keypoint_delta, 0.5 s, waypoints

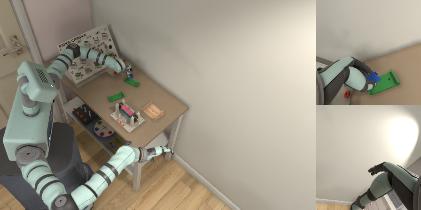R 115 1050 544, 46 88 13, 84 -48 24, 81, tips 13 -10 103, 18 89 104, 3 90 105. L -77 1283 1277, 19 98 -5, -24 0 -97, 15, tips 13 -27 104, 20 -54 105, 5 -54 105. Base. Camera 1363, 7 78 62, 100 -9 0

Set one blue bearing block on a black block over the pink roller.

R500500500500500500500500500i500500500 L522491451490501499496501464t501488496i499506498m500507497 B500500500
